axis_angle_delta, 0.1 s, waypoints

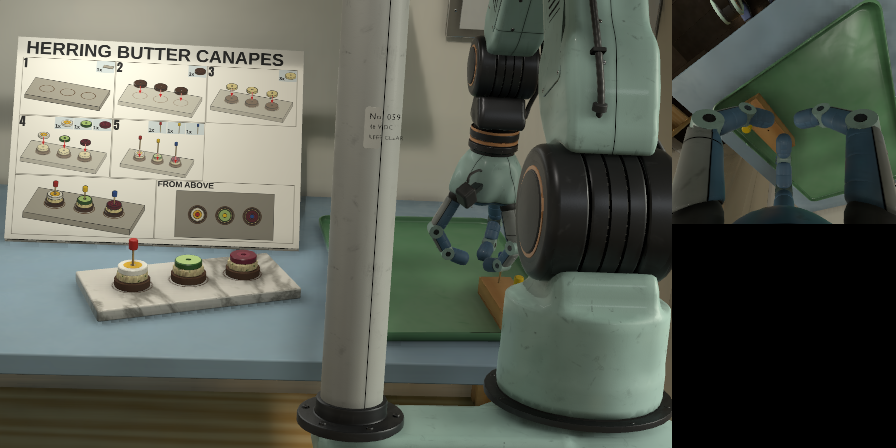R 366 -2 84, -1 1 -100, 86 50 -1, 24, tips 0 -20 133, 18 10 132, -17 10 133. Base. Camera -916 326 604, 93 -11 -34, -9 -99 7

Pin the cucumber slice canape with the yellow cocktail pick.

position: -0.7 -5.2 -0.2; rotation: -0.94 -0.34 0.05 0.7; gripper: 2.4; thumb: 0.0 -0.1 -0.1; index: 0.1 0.0 0.0; middle: 0.0 0.0 -0.1
base: 0.0 0.0 0.0
